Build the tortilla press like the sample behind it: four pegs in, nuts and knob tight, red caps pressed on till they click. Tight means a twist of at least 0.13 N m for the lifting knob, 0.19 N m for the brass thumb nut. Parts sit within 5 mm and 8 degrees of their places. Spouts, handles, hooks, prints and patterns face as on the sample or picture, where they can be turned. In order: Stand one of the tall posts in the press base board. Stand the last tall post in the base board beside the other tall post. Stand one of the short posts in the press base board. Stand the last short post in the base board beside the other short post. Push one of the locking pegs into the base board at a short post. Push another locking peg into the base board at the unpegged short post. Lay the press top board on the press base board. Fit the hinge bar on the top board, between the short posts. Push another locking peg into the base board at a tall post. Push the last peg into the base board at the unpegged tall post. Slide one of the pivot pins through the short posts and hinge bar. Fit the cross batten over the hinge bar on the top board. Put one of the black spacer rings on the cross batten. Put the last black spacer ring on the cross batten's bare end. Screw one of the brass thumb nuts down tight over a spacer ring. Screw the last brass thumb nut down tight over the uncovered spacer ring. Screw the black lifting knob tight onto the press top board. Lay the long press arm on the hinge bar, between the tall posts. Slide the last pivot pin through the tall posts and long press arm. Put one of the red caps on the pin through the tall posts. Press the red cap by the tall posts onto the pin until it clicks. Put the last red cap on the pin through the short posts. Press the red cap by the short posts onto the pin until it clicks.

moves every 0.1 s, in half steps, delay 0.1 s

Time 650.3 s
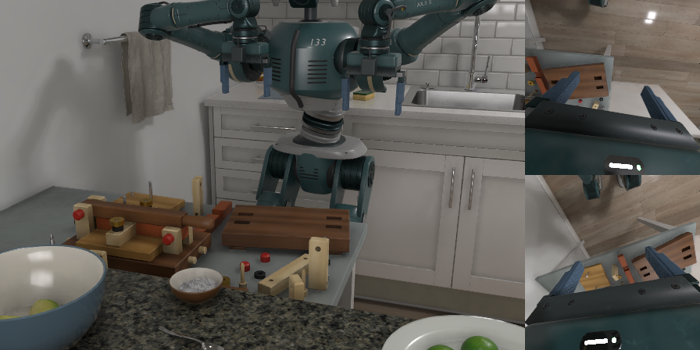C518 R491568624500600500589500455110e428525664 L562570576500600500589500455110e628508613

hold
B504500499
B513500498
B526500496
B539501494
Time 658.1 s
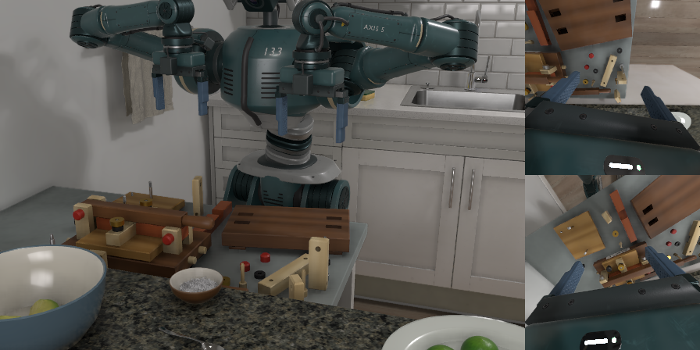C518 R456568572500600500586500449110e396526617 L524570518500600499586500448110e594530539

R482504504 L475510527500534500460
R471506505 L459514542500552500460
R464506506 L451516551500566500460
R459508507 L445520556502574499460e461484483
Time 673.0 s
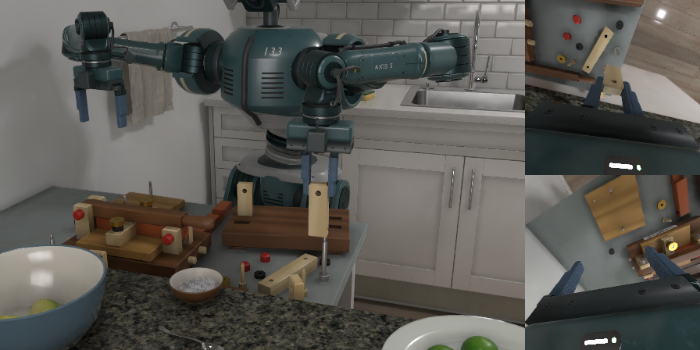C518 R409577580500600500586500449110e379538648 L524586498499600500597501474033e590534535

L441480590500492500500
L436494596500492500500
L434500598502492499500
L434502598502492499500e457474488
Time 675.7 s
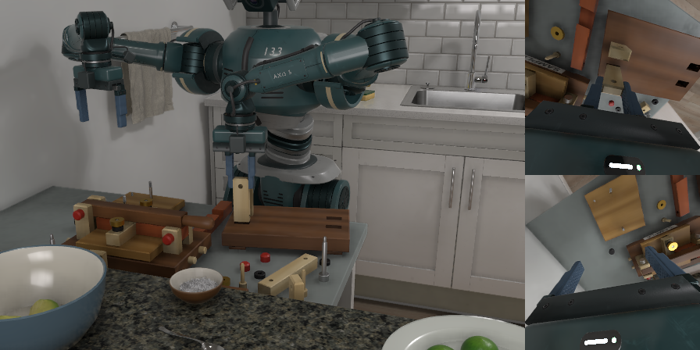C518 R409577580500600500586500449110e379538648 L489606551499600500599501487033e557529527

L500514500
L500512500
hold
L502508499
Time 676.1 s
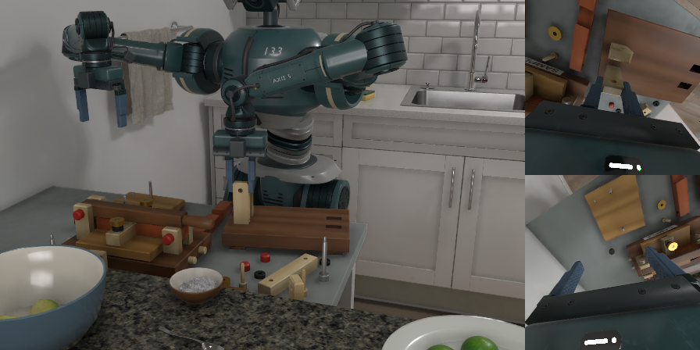C518 R409577580500600500586500449110e379538648 L489608551499600500599501487033e556530527

hold
hold
hold
L500518500
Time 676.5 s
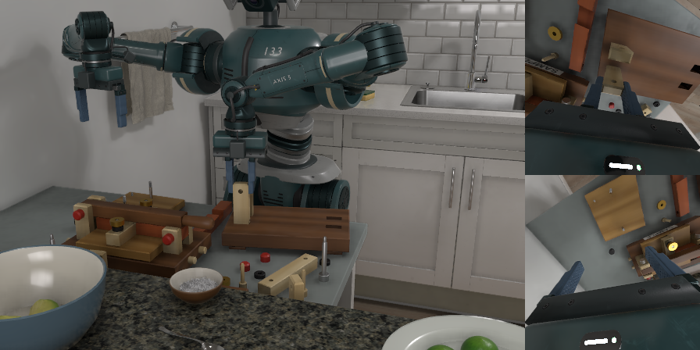C518 R409577580500600500586500449110e379538648 L489609551499600500599501487033e556531527

L503528500
L503534500502500499500
L503532500
L503524500
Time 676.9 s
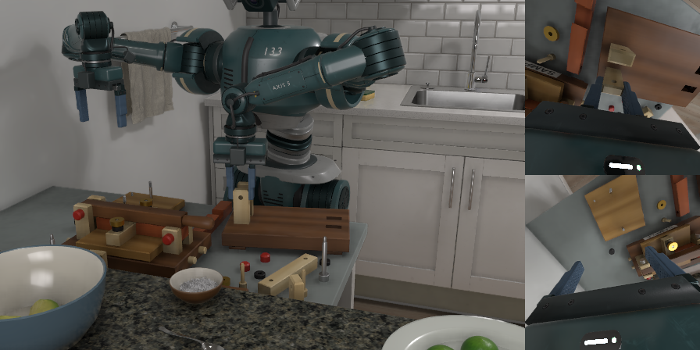C518 R409577580500600500586500449110e379538648 L489613551499600500599501487034e556533526

L503520500
hold
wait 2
L502510499
L502502499500500500513
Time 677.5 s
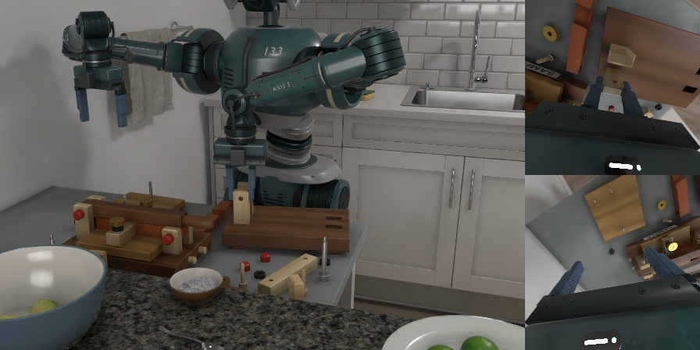C518 R409577580500600500586500449110e379538648 L489613551499600500599501487033e555533526

L500500500
L500498500
hold
hold
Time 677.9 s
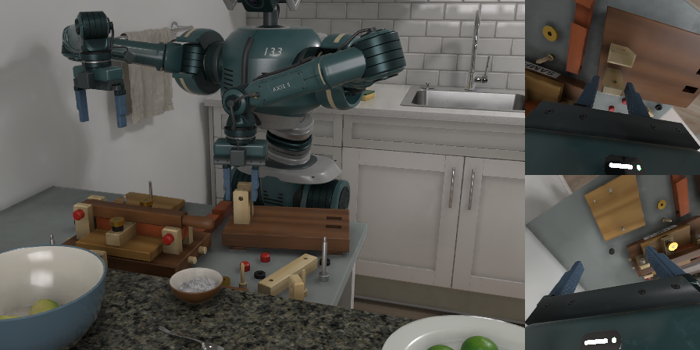C518 R409577580500600500586500449110e379538648 L489613551499600500599501487046e556533526

hold
L500476500
L501452494500500500493e512472509
L507438474500498500500
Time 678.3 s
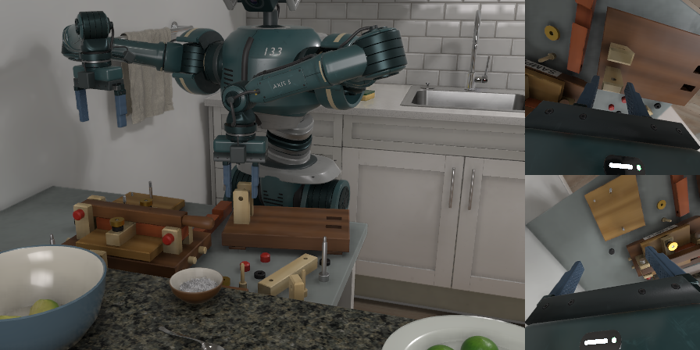C518 R409577580500600500586500449110e379538648 L489610551499600500599501487046e556532526

L516438449502496499500
L525454422502492499500
L532476401500488500500
L535494393500486500500
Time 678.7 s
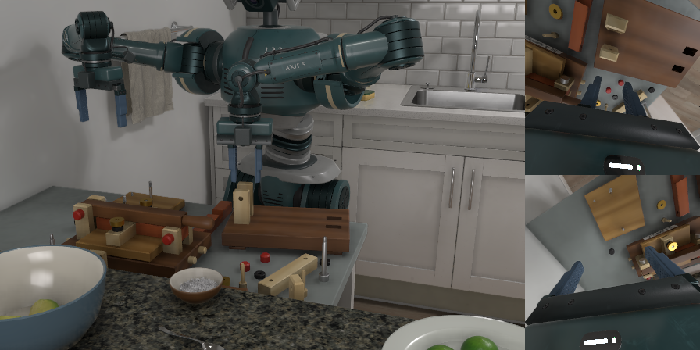C518 R409577580500600500586500449110e379538648 L493598539499600500600501491039e565528528

L536500390499484498500e537514504
L534502392499484498500e524508504
L534504392499484498500e517510502
L534504392500484500500e510512500
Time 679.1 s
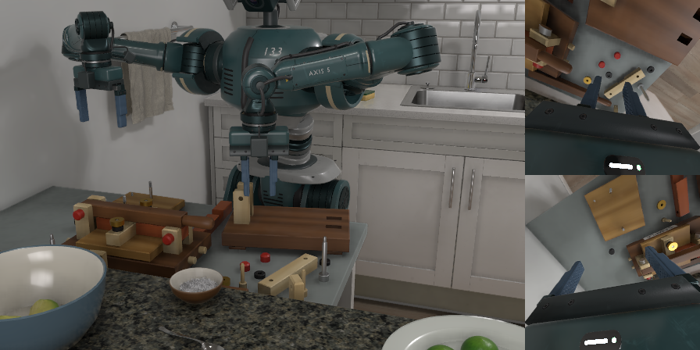C518 R409577580500600500586500449110e379538648 L500598516499600500600501502039e573531529

L537506392500484500500
L534506392499484498500
L533508393497484500500
L531516394497486500500
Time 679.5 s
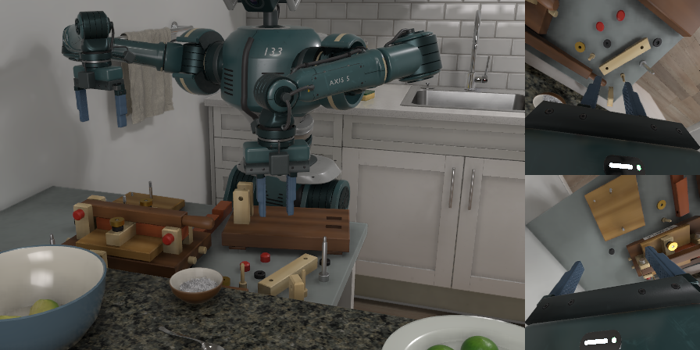C518 R409577580500600500586500449110e379538648 L507599492500600501599500514039e573534529

L533524397499488498500
L527534415499492498500e463522489
L517538438498496501500e467518490
L508536465498498501500e479518493
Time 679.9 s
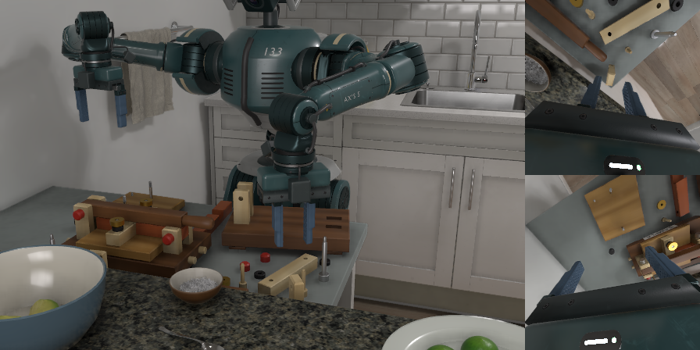C518 R409577580500600500586500449110e379538648 L514605473500600501598500522039e567539526

L503526485
L501516494
hold
L499502498
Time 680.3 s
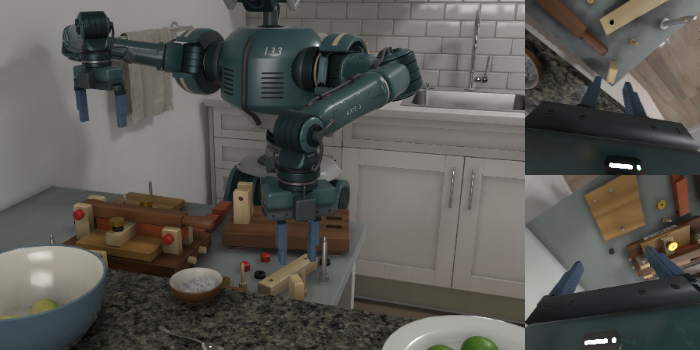C518 R409577580500600500586500449110e379538648 L515610469499600500597500522039e564542525

hold
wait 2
L498512501
L498526501
L498538501
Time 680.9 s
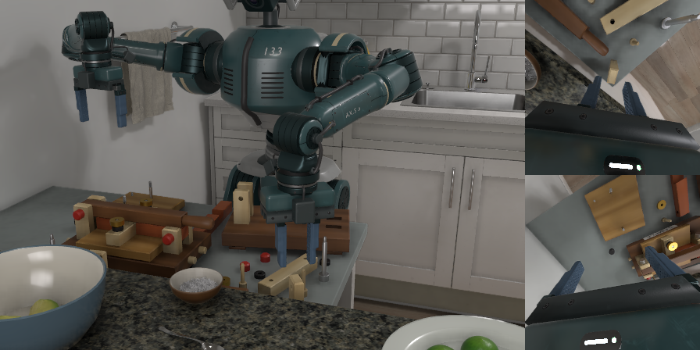C518 R409577580500600500586500449110e379538648 L515612469500600500598500522039e563543525

L500540500
L500538500
L500532500
L500526500
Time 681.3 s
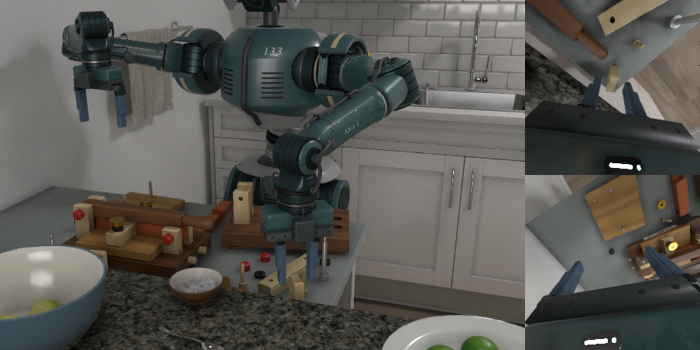C518 R409577580500600500586500449110e379538648 L514619469499600500597500522039e563546525

L500520500
L500512500
L500506500
hold
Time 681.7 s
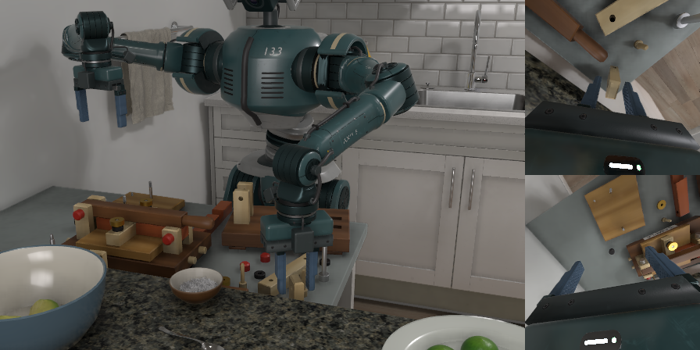C518 R409577580500600500586500449110e379538648 L514623469500600500598500522039e562549524

hold
L500500500500502500461
hold
hold
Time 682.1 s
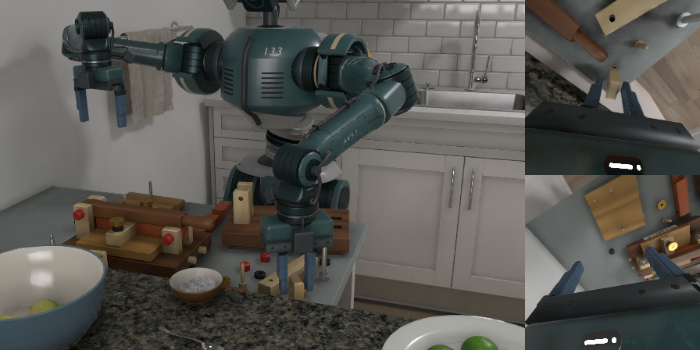C518 R409577580500600500586500449110e379538648 L514623469499600500598501521024e562549524

hold
hold
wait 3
L500476500
L500450500
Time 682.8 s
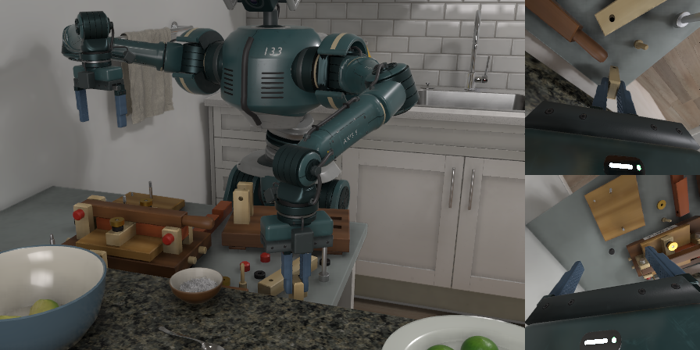C518 R409577580500600500586500449110e379538648 L514623470500600500598500521017e562548524

L500424500e509460505
L500408500e509454508
L500396500e506454508
L498394501e502456509
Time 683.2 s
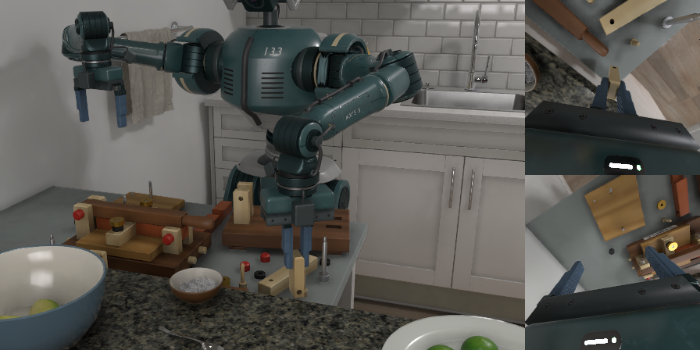C518 R409577580500600500586500449110e379538648 L515609469499600500598501521017e564542525

L500406500e495460507
L500422500
L500446500
L500468500
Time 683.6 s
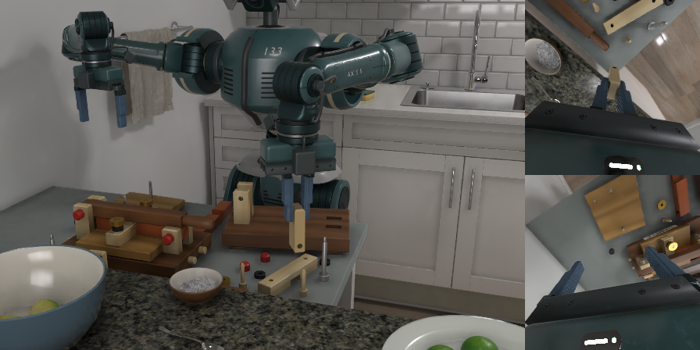C518 R409577580500600500586500449110e379538648 L515587470499600500598501521017e563533527

L500484500
hold
hold
hold
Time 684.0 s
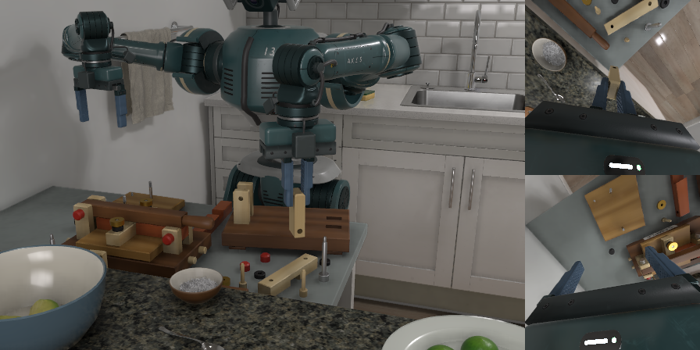C518 R409577580500600500586500449110e379538648 L514584470499600500598501521017e563532527

hold
hold
hold
L501500502
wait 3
B499500503
B499499512
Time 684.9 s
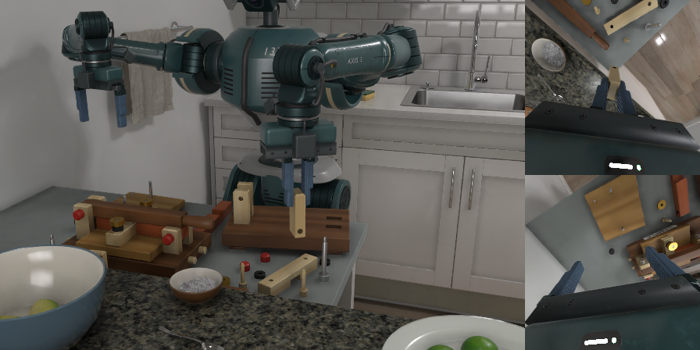C518 R409577580500600500586500449110e379538648 L515584470499600500598500521017e563532527

B499498525
B498496538
B497495550
B497494561
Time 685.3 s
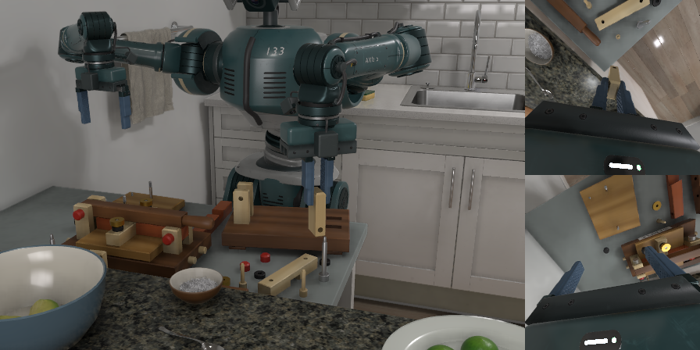C518 R413577574500600500589500454110e379538640 L525585471500600500596500528017e570532532

L500500500 B497494569
B497493574
B496493577
B496493578
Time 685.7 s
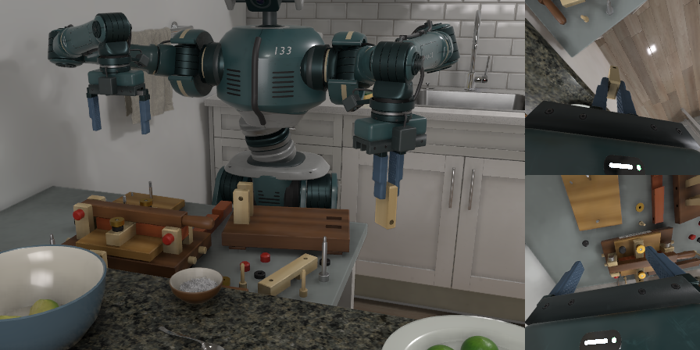C518 R426577559500600501596500472110e380538617 L556585480499600500589501546017e589532548

B497493577
B497493573
B497494566
B497495558
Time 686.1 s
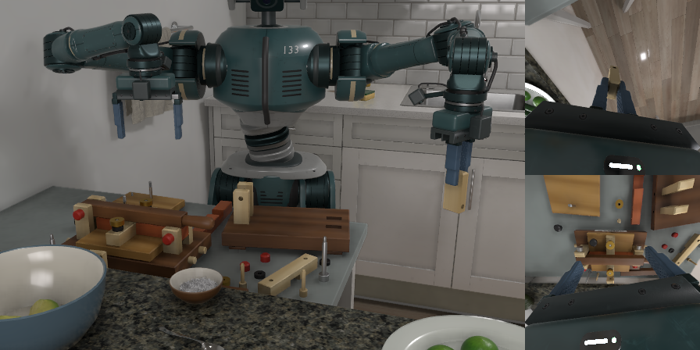C518 R445577545500600501600500495110e387538591 L590585497499600500576501564017e606532571

B498496548
B498497536
B499498522
B500499509
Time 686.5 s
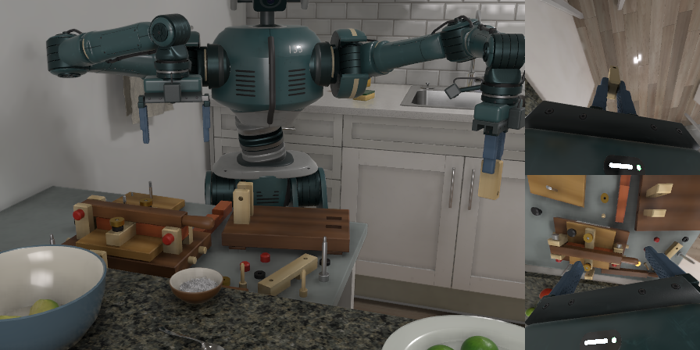C518 R458577539500600501600500509110e395538575 L609585512499600500566501575017e614532587

hold
hold
hold
hold
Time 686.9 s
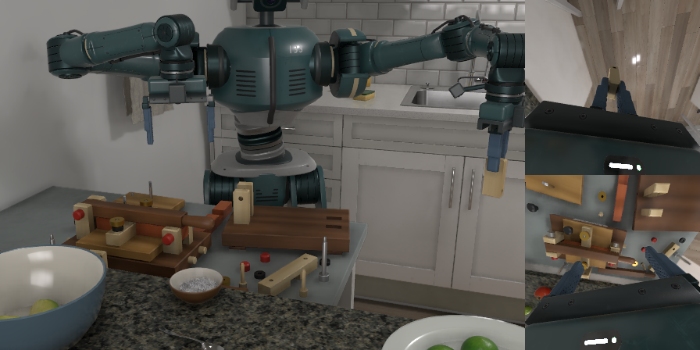C518 R460577538500600501599500511110e396538574 L611585513500600500565500576017e615532589

hold
hold
L485504507500516500500
L467506513500536500500
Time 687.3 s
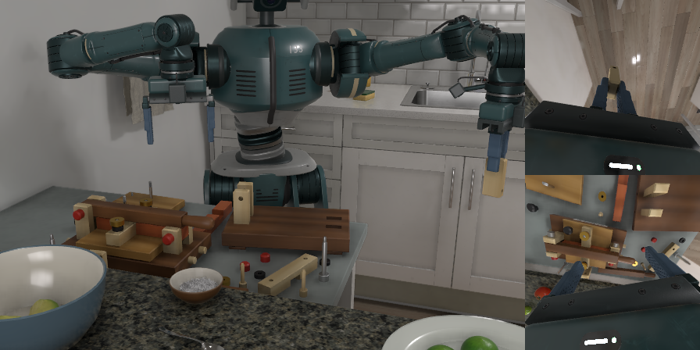C518 R460577538500600501599500511110e396538574 L610585514500600500566500575017e615532589

L451510521500554500500
L440512524500566500500
L431514529501576502500e509498511
L427516530501580502500e505498506
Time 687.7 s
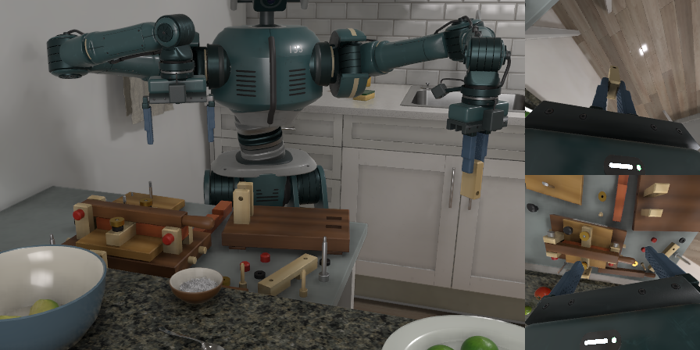C518 R460577538500600501599500511110e396538574 L600587518500600499591500542017e617533591

L427516530500582500500e504500505
L428516531500582500500e502502503
L428514531501582502500
L427514530501582502500
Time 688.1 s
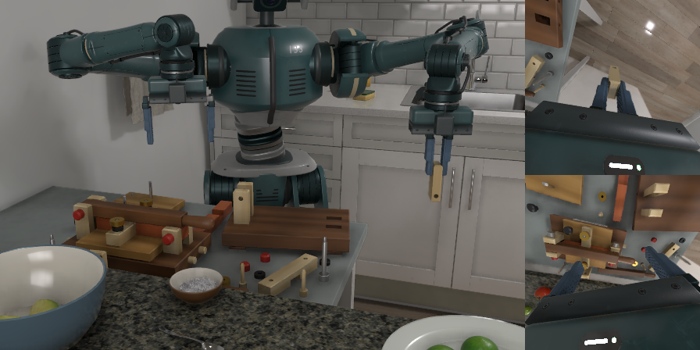C518 R460577538500600501599500511110e396538574 L584590525500600499599500483017e618532592

L425516531501582502500
L425516531500580500500e489504486
L427516530500580500500e485498484
L427516530500582500500e484502482
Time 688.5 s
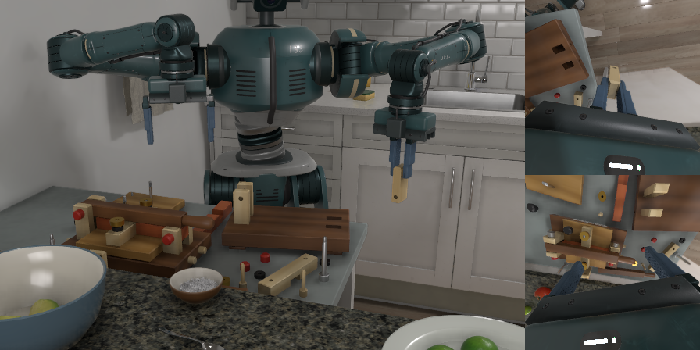C518 R460577538500600501599500511110e396538574 L569594532500600500572500431017e617534590

L427520530501582502500e480508478
L427522530501582502500e476506476
L425526531500578500500
L424534532500572500500
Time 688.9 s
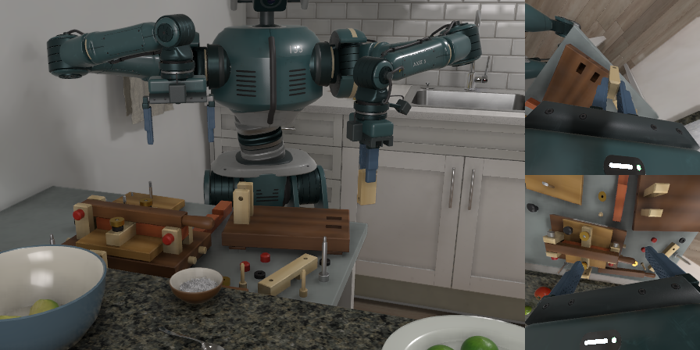C518 R460577538500600501599500511110e396538574 L553598538500600500520500402017e612534585

L431542529501554502500
L445546523501532502500
L466542514498514501500
L486532508
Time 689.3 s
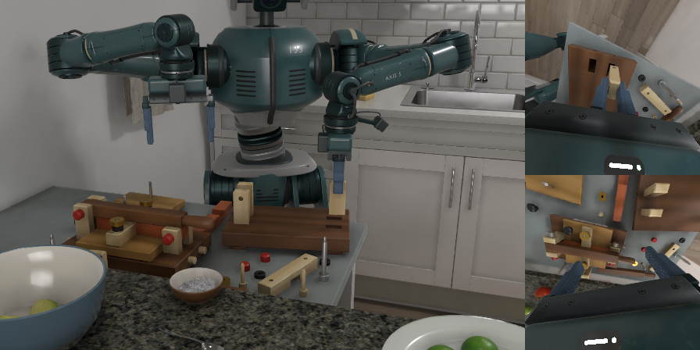C518 R460577538500600501599500511110e396538574 L540607544500600500486500401017e606538579

L497516502
L500506500
hold
hold
L500500500
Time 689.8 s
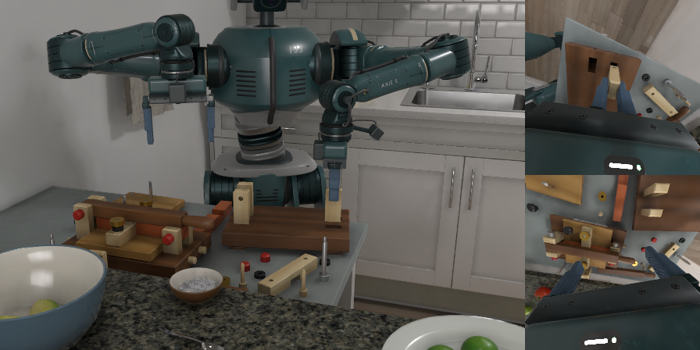C518 R460577538500600501599500511110e396538574 L539610544499600500486499401017e605540578

hold
hold
L500500497
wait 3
L501502502
L503506500
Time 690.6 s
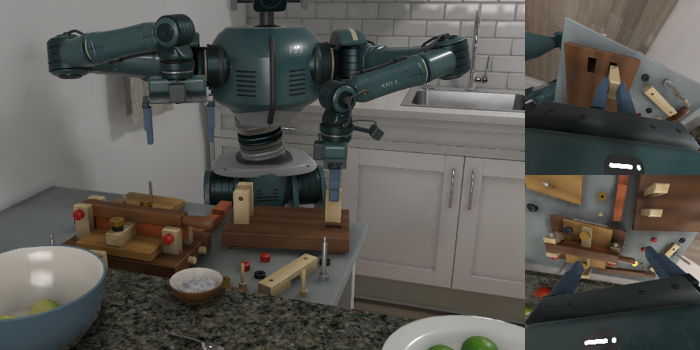C518 R460577538500600501599500511110e396538574 L539610544499600500486499401017e605541578

L503510500502498499500
L502514499e499500498
L502516499e499500498
L500516500
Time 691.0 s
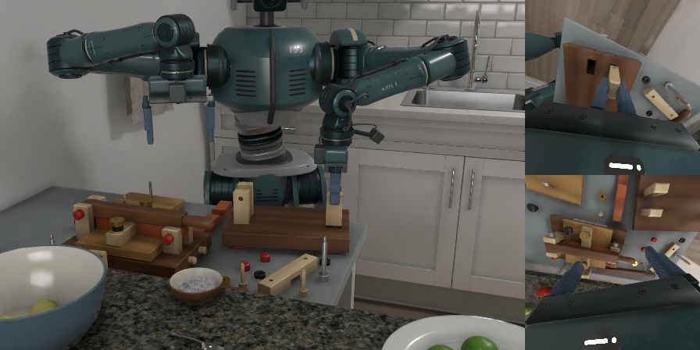C518 R460577538500600501599500511110e396538574 L539613544500600500487500401017e604541578

L501514502
L500514500
L502514499
L502512499
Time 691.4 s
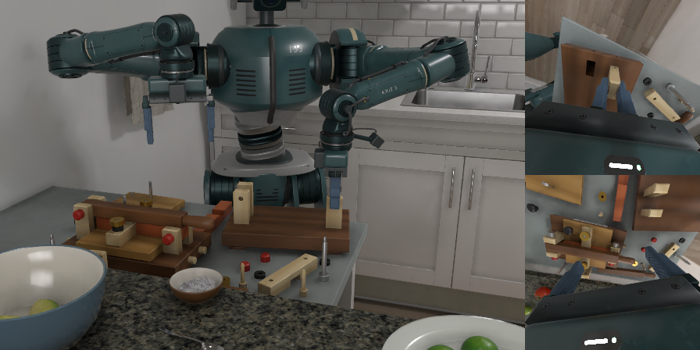C518 R460577538500600500599500511110e395538574 L539615544500600500487500401017e604542577

hold
hold
hold
L501520502500500500500
L500532503502500499500
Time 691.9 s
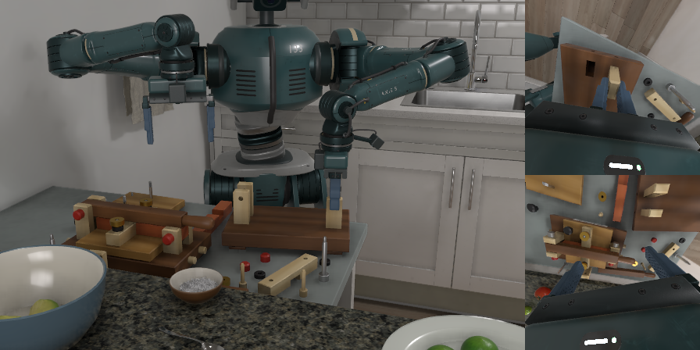C518 R460577538500600500599500511110e395538574 L539615544500600500487500401017e604543577

L501538504
L501538504
L502528506
L501524504503500500500
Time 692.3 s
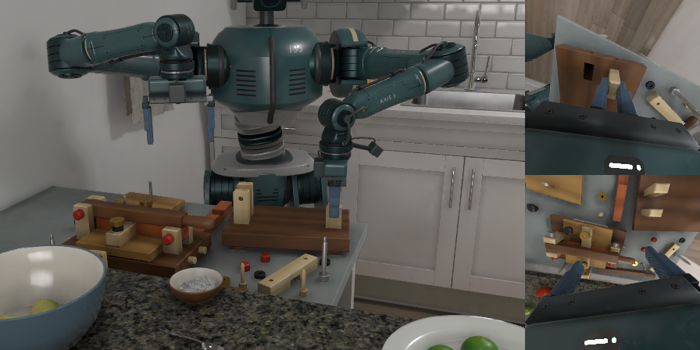C518 R460577538500600500599500511110e395538574 L539620544500600500487500401017e604545577

L501526504
hold
hold
L500512503
L500502503502500499513
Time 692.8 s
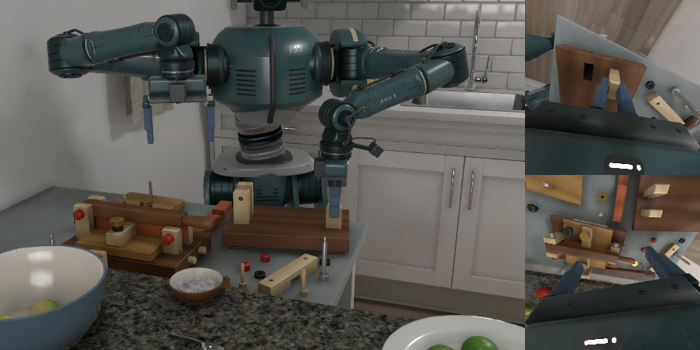C518 R460577538500600500599500511110e395538574 L539620544500600500487500401017e604545577

L498500501
L500498500500500500500
hold
hold
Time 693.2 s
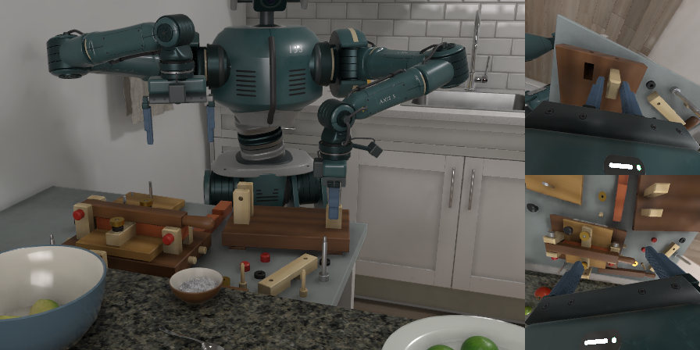C518 R460577538500600501599500511110e395538574 L539620544500600501486501401030e604545577

hold
hold
R489508486500504500460 L500494500
R474518470500508500460 L500486500
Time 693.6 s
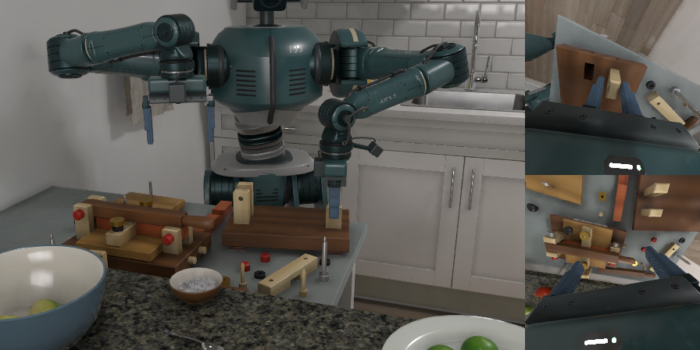C518 R460577538500600500599500511110e396538574 L539619544500600501486501401030e604545577

R460528453500512500460 L500478500
R451532442500516500460 L500472500
R444536435500518500464 L499470498e500478503
R441538432498518501500 L499468498
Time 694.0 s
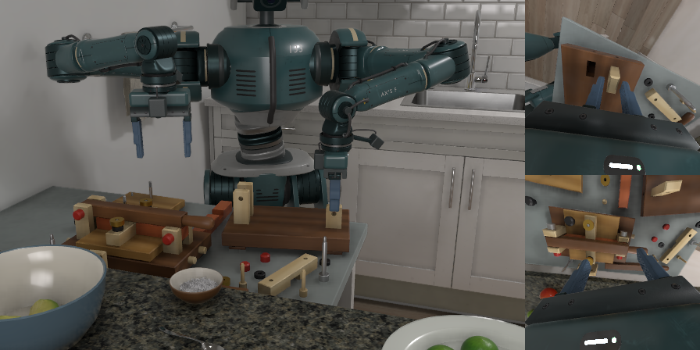C518 R451582527500600501600500501078e394541574 L539614544500600501487501401030e604543577

R441540432498518501500 L500466500
R443540431498518501500 L500466500
R444542432497518500500 L500468500
R444544432497518500500 L500468500
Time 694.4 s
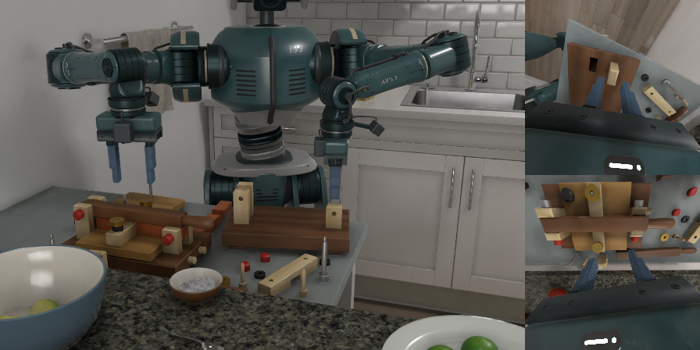C518 R437592511500600500599500486055e395545573 L539607544500600501487501401030e604538578

R445552434498518501500 L500466500
R450556440500516500500 L500468500
R460556453500512500500 L500474500
R473552465 L500478500
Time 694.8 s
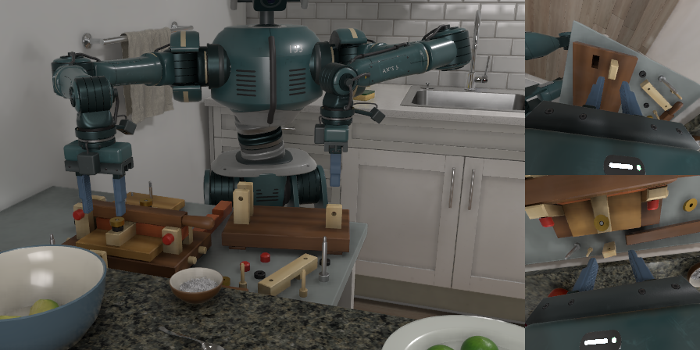C518 R427602500501600501597499476055e398548570 L539601544500600501486501401030e605536579

R485540481498502501500 L500484500
R494526492 L500490500
R500514497
L500498500
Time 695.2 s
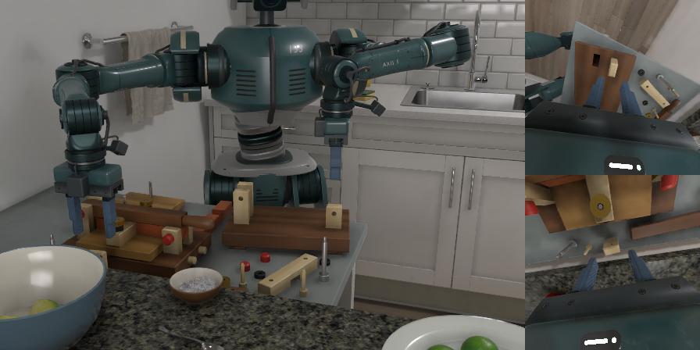C518 R424610496500600500597500474055e401552568 L539597544500600501486501401030e605534579

R500502500
hold
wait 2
R498510501500496500500
R497524502500494500500
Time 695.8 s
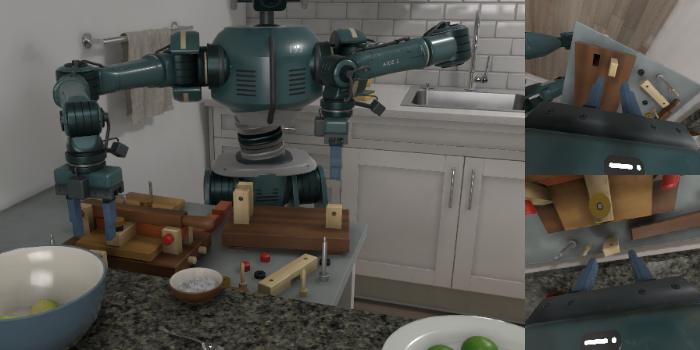C518 R424610496500600500597500474055e401552568 L539597544500600501486501401030e605534579

R497536502500492500500
R498540501500494500500
R498538501500496500500
R500532500
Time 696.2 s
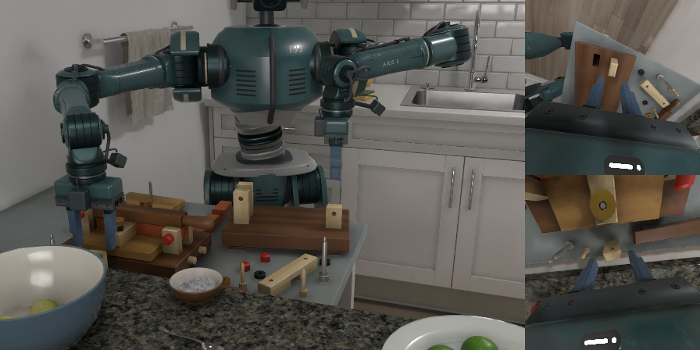C518 R424616497500600500598500478055e401555568 L539597544500600501486501401030e605534579

R500526500
R500520500
R500512500
R502506499
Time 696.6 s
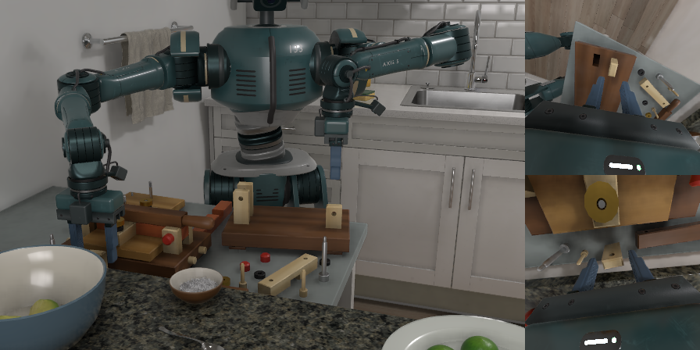C518 R424622497500600500598500479055e401557568 L539597544500600501486501401030e605534579

hold
hold
R500498500500500500460
R500498500500500500460
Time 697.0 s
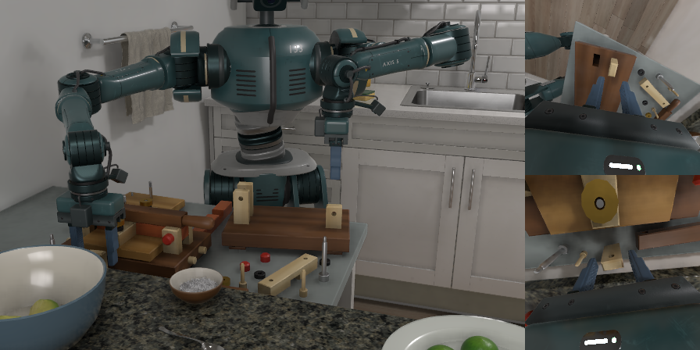C518 R424623496500600500598500479055e401558568 L539597544500600501486501401030e605534579

R500500500500500500460
R500500500500500500460
R500500500500500500464
hold
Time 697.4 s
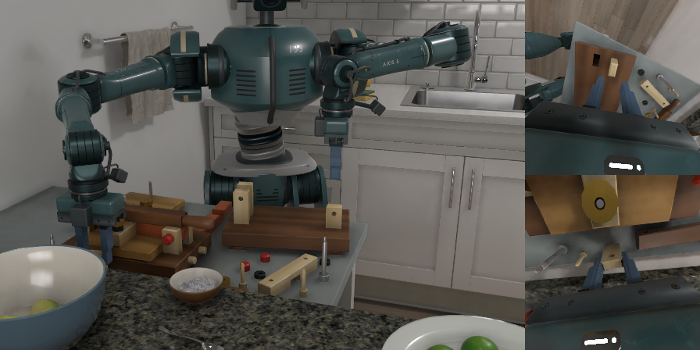C518 R424623496500600500598500479033e401558568 L539597544500600501486501401030e605534579

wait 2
R501476502 L508500501
R501450502 L520500502
R509424505e491462505 L532500505
R521410511 L539500507e529498523
